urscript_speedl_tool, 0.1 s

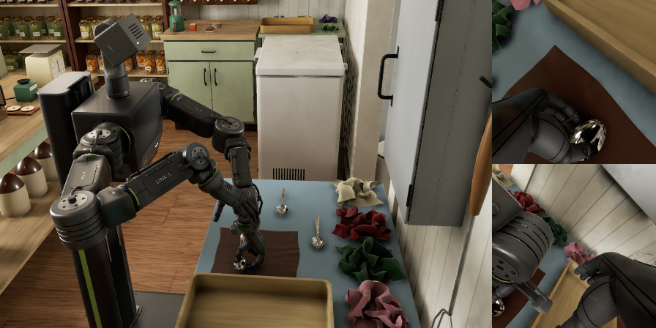R -47 692 1000, 0 100 0, 99 0 -13, 81, tips 13 -10 103, 18 89 104, 3 90 105, -11 90 102, -24 88 86. L -31 895 1079, -50 86 8, -85 -51 13, 22, tips 13 -22 105, 20 -57 105, 6 -57 105, -8 -34 55, -18 -32 49. Base. Camera 1675, -1 47 88, 100 3 0

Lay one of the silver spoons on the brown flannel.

speedl(in_tool([0.000, 0.000, 0.000, 0.00, 0.00, 0.00]), a=5) # right
rq_move(0) # right
set_thumb([0.000, 0.000, 0.000]) # right
set_index([0.000, 0.000, 0.000]) # right
set_middle([0.000, 0.000, 0.000]) # right
set_ring([0.000, 0.000, 0.000]) # right
set_little([0.000, 0.000, 0.000]) # right
speedl(in_tool([-0.005, 0.026, -0.060, 0.25, 0.02, -0.03]), a=5) # left
rq_move(166) # left
set_thumb([-0.001, 0.015, -0.001]) # left
set_index([0.000, 0.000, 0.000]) # left
set_middle([0.000, 0.000, 0.000]) # left
set_ring([0.000, 0.000, 0.000]) # left
set_little([0.000, 0.000, 0.000]) # left
set_base([0.000, 0.000, 0.00])
